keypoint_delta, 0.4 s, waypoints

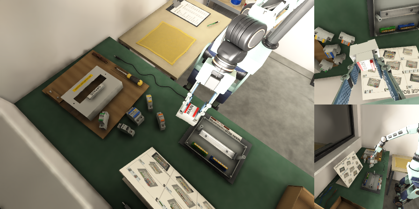R 157 498 214, -26 89 -36, 85 3 -53, 43. Base. Camera 755, 5 91 42, 100 -6 0

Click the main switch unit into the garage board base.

R557507468525499466525509522 B500500500
